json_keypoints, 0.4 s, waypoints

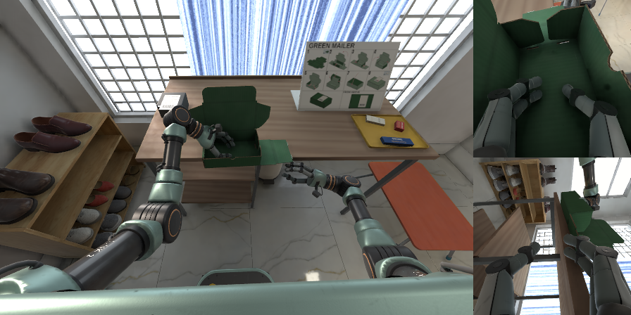R 517 -228 732, 33 95 0, 0 -1 100, 36, tips 0 -28 146, 12 26 146, -12 26 147. L 585 11 802, 2 -70 -71, -98 13 -15, 31, tips 0 25 145, 12 -24 146, -12 -23 147. Base. Head -2 52. Camera 126 -3 1341, 62 -2 -79, -3 -100 0
{"right": {"points": [477.7, -341.3, 731.5, 516.9, -227.8, 703.9, 516.9, -228.1, 760.2], "thumb": [0.0, -27.5, 145.9], "index": [11.5, 25.7, 146.4], "middle": [-11.5, 26.0, 146.8]}, "left": {"points": [583.2, 94.8, 888.0, 560.1, 14.2, 798.5, 610.1, 7.4, 806.3], "thumb": [0.0, 24.6, 145.2], "index": [11.5, -23.7, 146.4], "middle": [-11.5, -23.4, 146.5]}, "base": [0.0, 0.0, 0.000], "head": [-0.035, 0.907]}

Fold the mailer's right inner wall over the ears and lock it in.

{"right": {"points": [492.5, -341.3, 730.1, 531.6, -227.9, 701.5, 532.0, -227.9, 758.0], "thumb": [0.0, -26.9, 146.1], "index": [11.5, 25.7, 146.6], "middle": [-11.5, 26.3, 146.8]}, "left": {"points": [582.4, 93.9, 879.1, 556.4, 14.6, 788.5, 611.3, 6.8, 796.8], "thumb": [0.0, 28.6, 147.2], "index": [11.5, -23.4, 147.1], "middle": [-11.5, -25.4, 147.5]}, "base": [0.1, -0.1, 0.000], "head": [-0.035, 0.909]}
